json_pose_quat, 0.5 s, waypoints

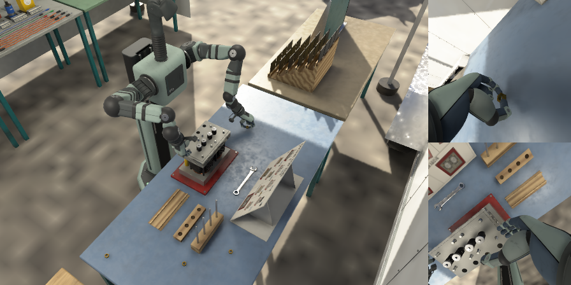R 441 -286 282, -3 87 -49, -1 -49 -87, 60, tips 12 3 105, 17 75 106, 3 76 105, -11 76 102. L 478 193 15, 0 0 -100, -87 -50 0, 6, tips 15 -26 90, 16 -51 91, 5 -37 53, -9 -35 48. Base. Camera 1120 -1075 1428, -39 55 -74, 83 56 -1
{"right": {"position": [0.441, -0.286, 0.282], "rotation": [0.503, -0.864, -0.002, 0.018], "gripper": 0.060, "thumb": [0.012, 0.003, 0.105], "index": [0.017, 0.075, 0.106], "middle": [0.003, 0.076, 0.105], "ring": [-0.011, 0.076, 0.102]}, "left": {"position": [0.478, 0.193, 0.015], "rotation": [0.000, 0.865, -0.502, -0.001], "gripper": 0.006, "thumb": [0.015, -0.026, 0.090], "index": [0.016, -0.051, 0.091], "middle": [0.005, -0.037, 0.053], "ring": [-0.009, -0.035, 0.048]}, "base": [0.000, 0.000, 0.000]}

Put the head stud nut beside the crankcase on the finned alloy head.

{"right": {"position": [0.441, -0.287, 0.282], "rotation": [0.499, -0.866, -0.004, 0.011], "gripper": 0.061, "thumb": [0.012, 0.002, 0.105], "ring": [-0.011, 0.077, 0.102]}, "left": {"position": [0.478, 0.192, 0.080], "gripper": 0.000, "thumb": [0.016, -0.034, 0.086], "index": [0.017, -0.043, 0.087], "middle": [0.005, -0.038, 0.052], "ring": [-0.009, -0.035, 0.047]}, "base": [0.000, 0.001, 0.000]}
